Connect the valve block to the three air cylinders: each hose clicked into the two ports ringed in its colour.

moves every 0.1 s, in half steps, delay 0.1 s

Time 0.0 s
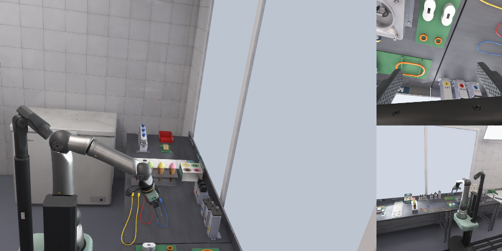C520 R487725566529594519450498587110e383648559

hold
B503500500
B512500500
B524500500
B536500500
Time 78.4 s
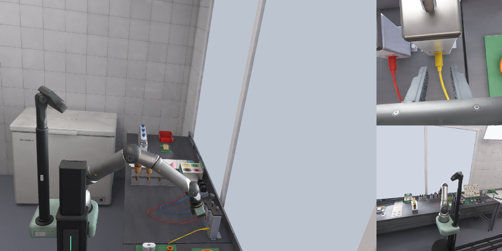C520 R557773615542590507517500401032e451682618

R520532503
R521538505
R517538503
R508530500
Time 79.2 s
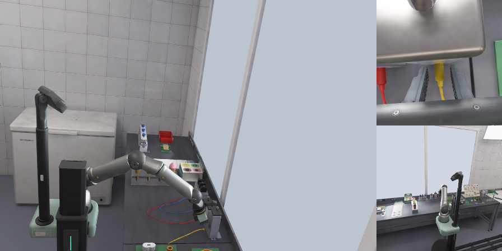C520 R562784616542590507517500401032e456690618

R500500500500502500468
hold
hold
hold
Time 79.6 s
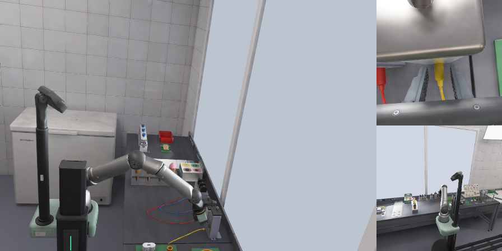C520 R562784616542590507516500401032e456690618

hold
hold
hold
hold
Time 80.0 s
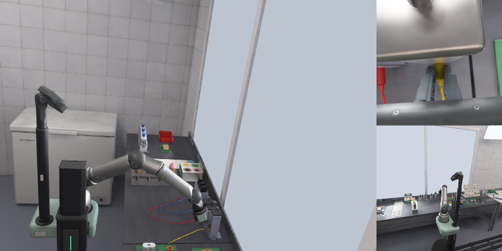C520 R562784616542590507516500401013e456690618

R497500500
R493500498
R487500498
R483500497500500500500
R477500497
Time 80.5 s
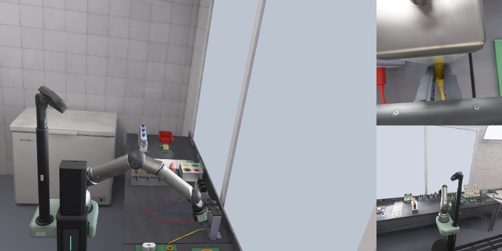C520 R562784616544590507516500401012e456689618

R472500494
R466500494
R463500494
R470500495
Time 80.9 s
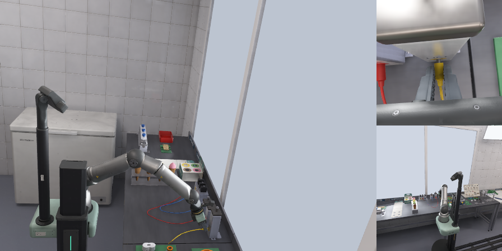C520 R558784616544590507516500401012e453686617

R484500498
R490500498
hold
hold
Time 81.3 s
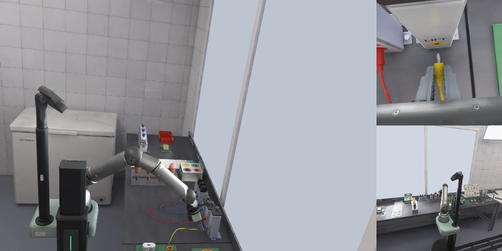C520 R554784615543590507516500401012e452684617

hold
hold
hold
hold
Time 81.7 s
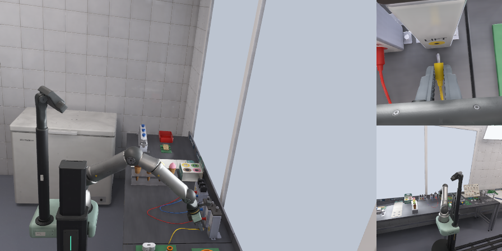C520 R554784615543590507516500401012e452684617

hold
hold
hold
hold
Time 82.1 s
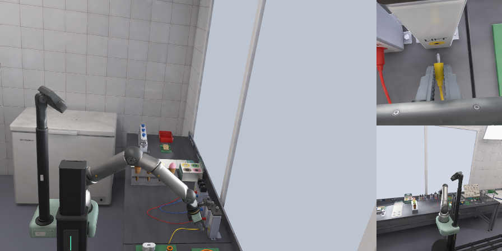C520 R554784615543590507516500401012e452684617

hold
hold
R499494499
R496488496
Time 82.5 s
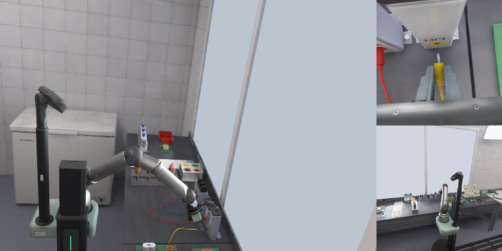C520 R554784615543590507516500401012e452684617

R492478494
R487470493501502501500
R480458488500504503500
R476448484500506503500
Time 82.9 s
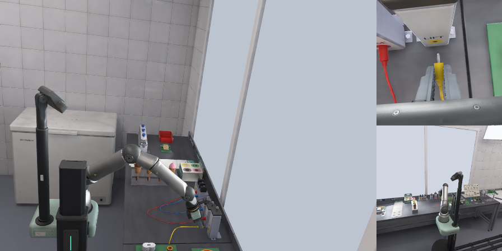C520 R552778614542590507515500401012e449681616

R469442482499506501500
R464440479499506501500
R461438479500506503500
R461442479500506503500
